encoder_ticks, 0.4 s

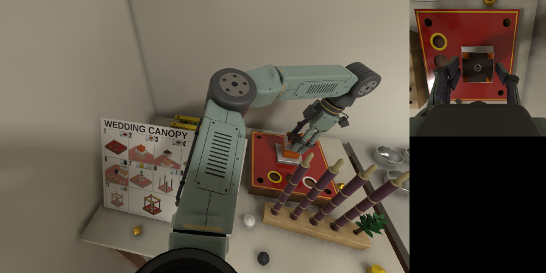R joints 20 109 100 75 76 101 24, 588 -447 891, 12 25 -96, 90 -43 0, 74. Torso joints 612. Base. Head -14 44. Camera 235 -20 1345, 69 -18 -70, -25 -97 0
2272,3284,3182,2896,2913,3197,2322,74,612,0,0,2048,1886,2551

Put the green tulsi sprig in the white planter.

2285,3317,3160,2875,2889,3235,2326,75,612,0,0,2048,1886,2551
